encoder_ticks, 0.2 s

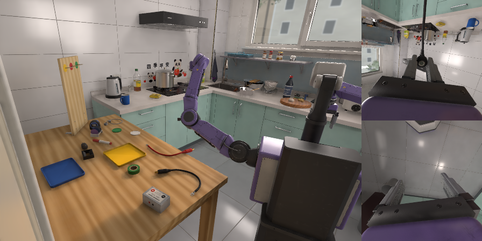R joints 146 25 60 84 99 117 -172, 475 -113 226, 0 0 -100, 0 100 0, 94. L joints 153 75 80 74 -91 -90 42, 486 657 461, 82 50 -30, -51 86 3, 27. Torso joints 549. Base. Camera -770 172 626, 84 38 -37, 43 -90 3
3704,2328,2726,3000,3174,3381,93,94,3791,2903,2960,2894,1008,1024,2528,27,549,0,0,2048

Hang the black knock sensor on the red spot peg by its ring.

3703,2326,2726,2998,3175,3381,92,94,3791,2903,2960,2894,1008,1025,2527,0,549,29,1,2075
